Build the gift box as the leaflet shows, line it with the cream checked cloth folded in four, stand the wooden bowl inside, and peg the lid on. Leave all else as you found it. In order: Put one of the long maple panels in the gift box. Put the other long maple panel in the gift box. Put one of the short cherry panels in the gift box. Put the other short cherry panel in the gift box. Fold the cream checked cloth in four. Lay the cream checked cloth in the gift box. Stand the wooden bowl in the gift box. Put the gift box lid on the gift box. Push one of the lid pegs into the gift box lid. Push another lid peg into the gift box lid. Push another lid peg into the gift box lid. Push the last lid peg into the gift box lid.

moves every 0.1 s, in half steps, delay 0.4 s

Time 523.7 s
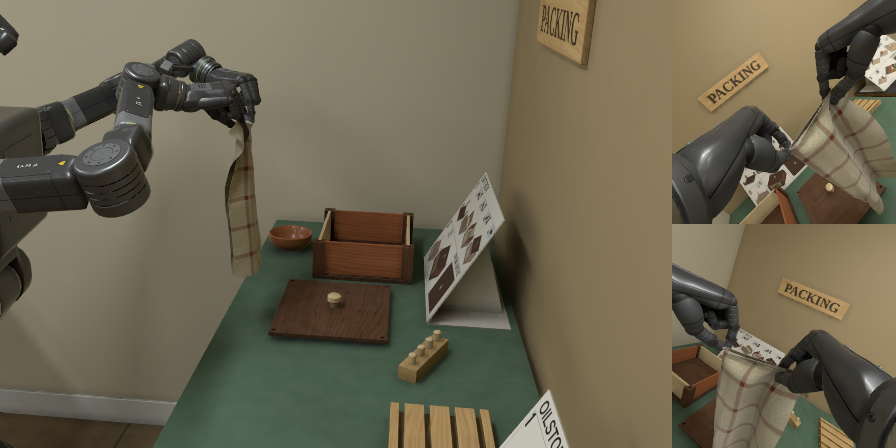C518 R453571631550577540580442513000t514540625i518552626m506546563r490543556l478542551e417575534 L455574660544586473424551540000t512459623i517449624m506455563r490457556l478458551e366574736

B548541514
B551543514
B551544514
B550543514
B548541514
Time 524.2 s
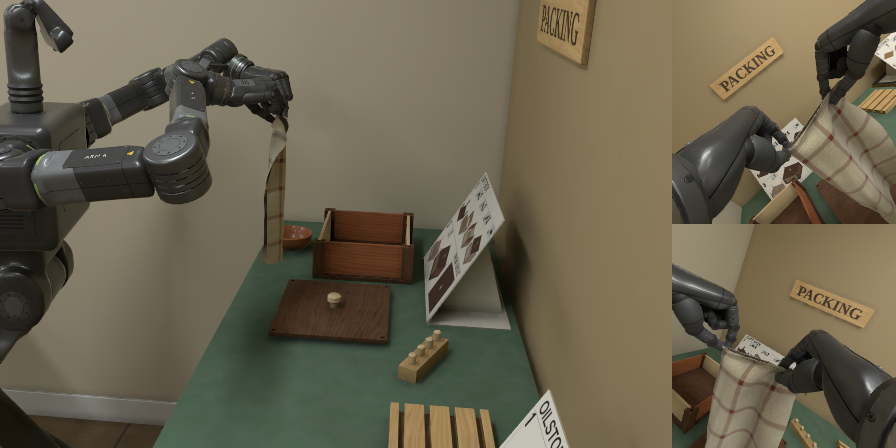C518 R475572657547578541580442517000t514540625i518552626m506546563r490543556l478542551e445575561 L476575687545586475422551537000t512459623i517449624m506455563r490457556l478458551e384574761

B544537513
B539533511
B534528509
B527523507
B519516505
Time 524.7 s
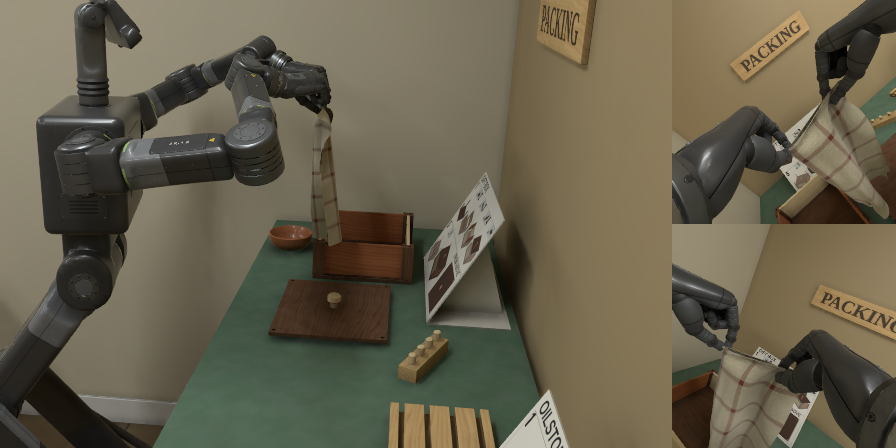C518 R496572687545578543579442521000t514540625i518552626m506546563r490543556l478542551e468575586 L495575716546586477421551533000t512459623i517449624m506455563r490457556l478458551e398574782

B510508503
hold
R494494490
hold
hold
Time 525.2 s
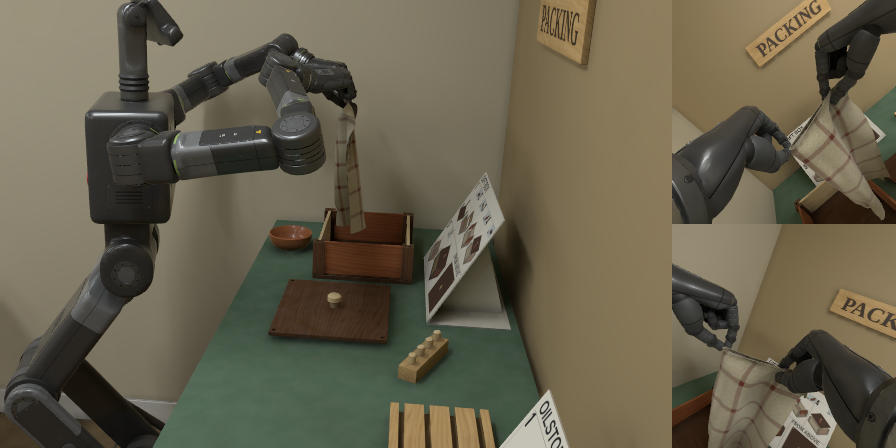C518 R509572707544578545578442523000t514540625i518552626m506546563r490543556l478542551e484575604 L508575736546586478420551531000t512459623i517449624m506455563r490457556l478458551e408574799

hold
hold
hold
hold
hold
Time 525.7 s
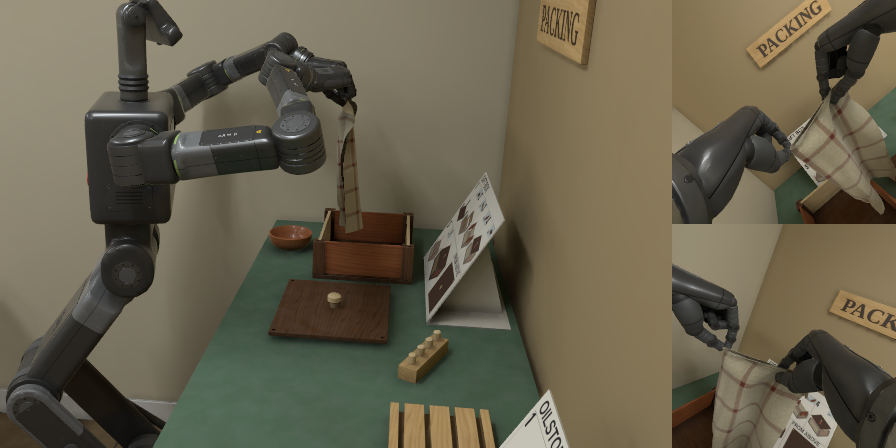C518 R509571706544577545578442523000t514540625i518552626m506546563r490543556l478542551e485575605 L507574736547586479420551531000t512459623i517449624m506455563r490457556l478458551e409574800

hold
hold
hold
R498498498
hold
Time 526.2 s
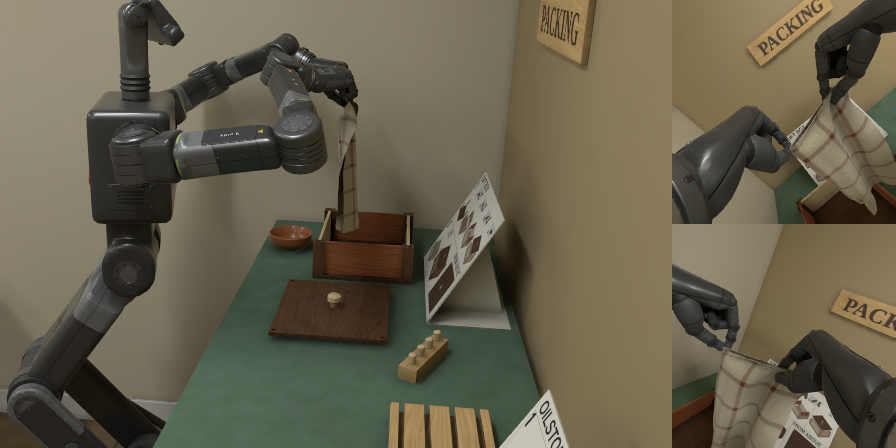C518 R509572707544578545578442523000t514540625i518552626m506546563r490543556l478542551e485575605 L508575737547586479420551531000t512459623i517449624m506455563r490457556l478458551e409574800

hold
hold
hold
hold
hold
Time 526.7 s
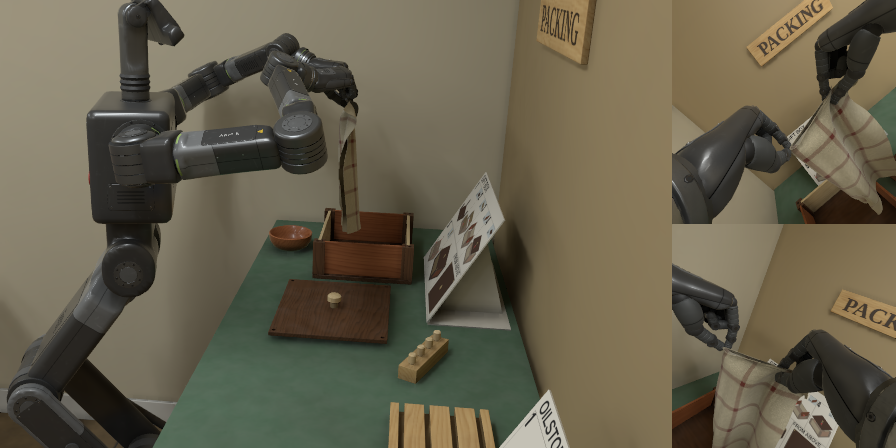C518 R509572707544578545578442523000t514540625i518552626m506546563r490543556l478542551e485575606 L508575737547586479420551531000t512459623i517449624m506455563r490457556l478458551e409574800

hold
R498498514500504500500 L504500514500504502500
R499500532500508502500 L511502532502508504500
R499504556498512504500 L517504554502514504500
R499504564498514506500 L519504564502516504500
